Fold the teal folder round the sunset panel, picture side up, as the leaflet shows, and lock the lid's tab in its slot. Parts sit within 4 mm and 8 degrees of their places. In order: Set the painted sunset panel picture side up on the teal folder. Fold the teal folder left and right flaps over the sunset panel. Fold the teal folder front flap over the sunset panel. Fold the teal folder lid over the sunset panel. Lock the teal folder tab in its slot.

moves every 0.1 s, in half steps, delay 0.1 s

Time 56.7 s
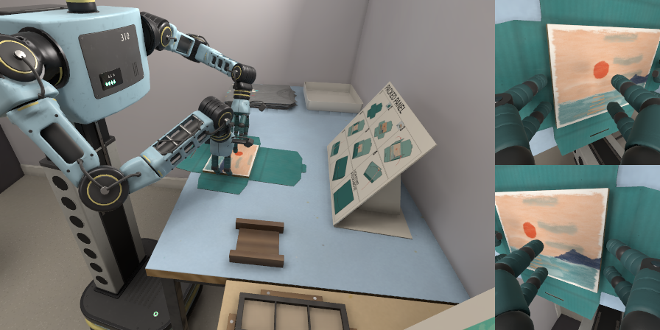C534 R486621436510591541483542411070t519454631i519541631m481541631r481455631e425595367 L495621477494591459483458411071t519545631i519458631m481459631r481545631e446563554

R470430470482514466500i500504500 L481430534503488463500m500496500e394520514
R467432472480516463500 L479430536505484456500
R471438477481516464500 L483440538506482461500
R479458486487512475500 L490460527507486472500
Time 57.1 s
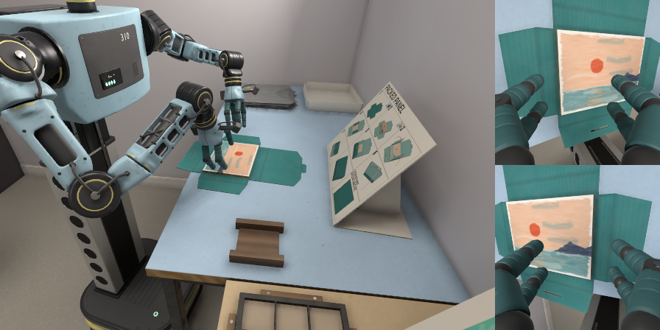C534 R482611431528591532483537409075t519454631i519545631m481545631r481455631e423595362 L493611482514590459481462410074t519545631i519455631m481455631r481545631e432563557

R490478490
hold
hold
hold
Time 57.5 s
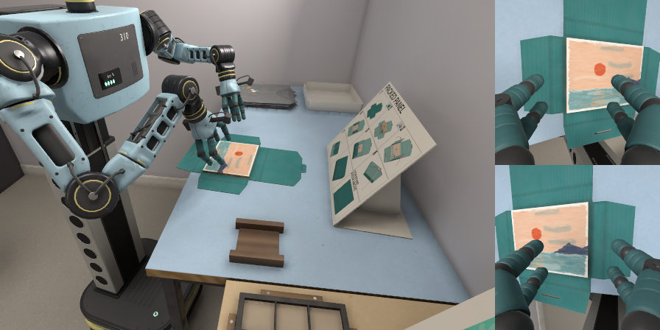C534 R481607429536589526482534408075t519454631i519546631m481545631r481455631e422595361 L492607485524590462482466408074t519545631i519455631m481455631r481545631e423566556

hold
hold
hold
R498500497
hold
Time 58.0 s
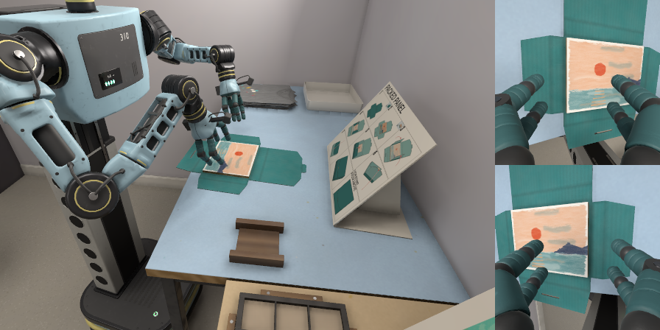C534 R481607429536589526482534408075t519454631i519546631m481545631r481455631e422595361 L492607485524590462482466408074t519545631i519455631m481455631r481545631e422566556

hold
hold
B499500498
B490503490
R496500498 B476509475
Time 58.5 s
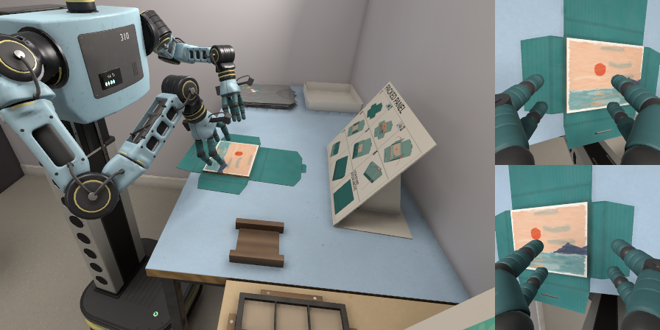C534 R481607429536589526482534408075t519454631i519546631m481545631r481455631e422595360 L492607485523590462482466408074t519545631i519455631m481455631r481545631e423566556

L491498502499500498500 B462515459
L486496505 B452519448
B447521443
B449520445
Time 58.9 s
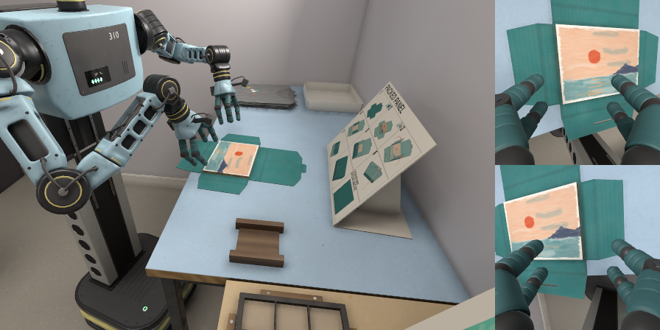C534 R467607429539589522472534410075t519454631i519546631m481545631r481455631e402595367 L485607483520589460473466410074t519545631i519455631m481455631r481545631e421567561

B457517453
B470511467
R505502494 B486505484
hold
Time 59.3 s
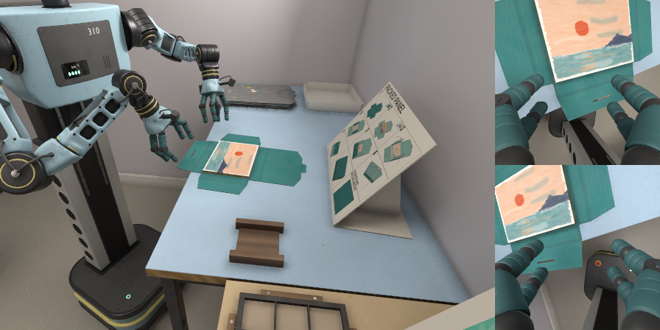C534 R449607432542589516461534415075t519454631i519546631m481545631r481455631e377595378 L474607483514589457461465415074t519545631i519455631m481455631r481545631e423566568

hold
L502500496
hold
hold
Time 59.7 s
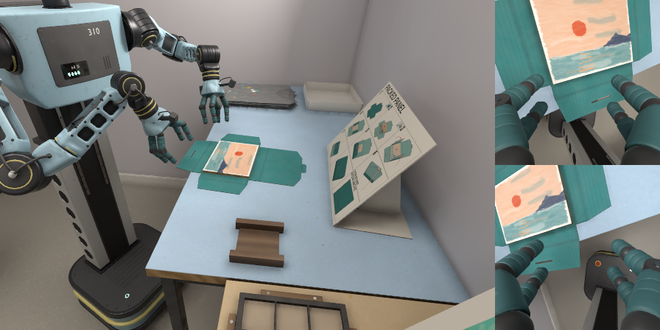C534 R450607430541590517460534415075t519454631i519546631m481545631r481455631e376595379 L475607482514590458460466415074t519545631i519455631m481455631r481545631e424566568

hold
hold
hold
R507506492496480501500t500506493i500492489m500492489r500511487 L506506505503514498500t500495493i500509488m500509488r500492489
